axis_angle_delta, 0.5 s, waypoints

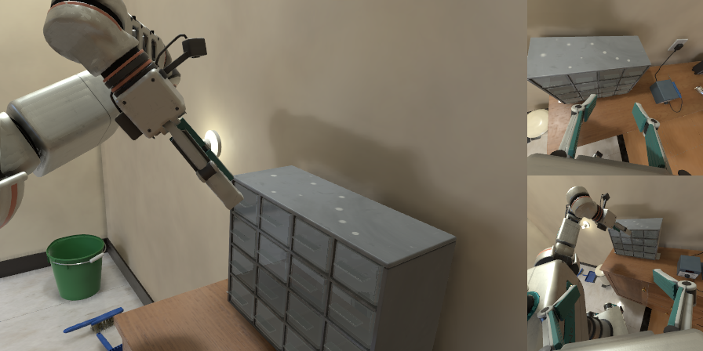R 320 -61 266, 15 82 -55, 97 -22 -7, 144. L 473 316 142, 59 22 -77, 37 -93 2, 78. Camera 613 -226 347, -15 94 -32, 98 17 5

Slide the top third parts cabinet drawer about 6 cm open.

right position: 0.0 0.0 0.0; rotation: 0.53 0.54 0.65 0.1
left position: 7.3 1.9 -7.6; rotation: -0.13 0.29 0.95 24.3; gripper: 7.8
